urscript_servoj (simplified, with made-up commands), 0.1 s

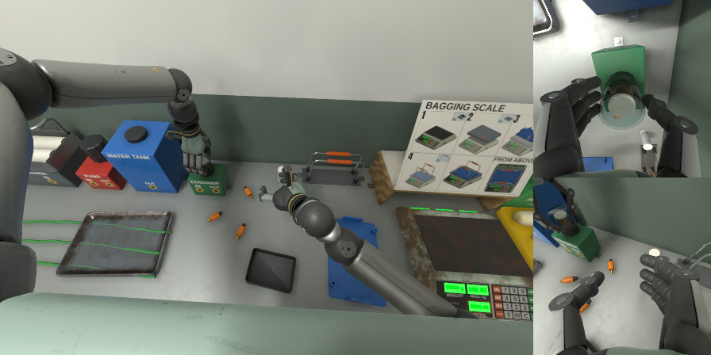R joints 7 29 -49 128 8 -60 116, 496 0 961, 73 39 -56, 48 -88 0, 52, tips 0 -36 145, 23 34 146, 0 34 146, -23 34 146. L joints 100 31 -126 78 -62 15 -54, 611 263 921, -1 0 -100, 98 -21 -1, 60, tips 0 39 145, 23 -38 146, 0 -38 147, -23 -38 147. Torso joints 797. Base. Head 3 54. Camera 128 5 1514, 58 3 -81, 5 -100 0
right: servoj([0.1269, 0.5004, -0.8627, 2.2397, 0.1377, -1.0555, 2.0175])
right: rq_move(151)
right: set_thumb([0.000, -0.036, 0.145])
right: set_index([0.023, 0.034, 0.146])
right: set_middle([0.000, 0.034, 0.146])
right: set_ring([-0.023, 0.034, 0.146])
left: servoj([1.7540, 0.5336, -2.1947, 1.3568, -1.0816, 0.2658, -0.9425])
left: rq_move(134)
left: set_thumb([0.000, 0.039, 0.145])
left: set_index([0.023, -0.038, 0.146])
left: set_middle([0.000, -0.038, 0.147])
left: set_ring([-0.023, -0.038, 0.147])
set_torso([0.797])
set_base([0.000, 0.000, 0.0000])
set_head([0.0527, 0.9420])

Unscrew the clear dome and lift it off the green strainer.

right: servoj([0.1275, 0.5005, -0.8625, 2.2400, 0.1367, -1.0561, 2.0185])
right: rq_move(149)
right: set_ring([-0.023, 0.034, 0.147])
left: servoj([1.7557, 0.5286, -2.1983, 1.3548, -1.0819, 0.2684, -1.4198])
left: rq_move(141)
left: set_thumb([0.000, 0.036, 0.145])
left: set_index([0.023, -0.035, 0.146])
left: set_middle([0.000, -0.035, 0.147])
left: set_ring([-0.023, -0.035, 0.147])
set_base([0.000, 0.000, -0.0001])
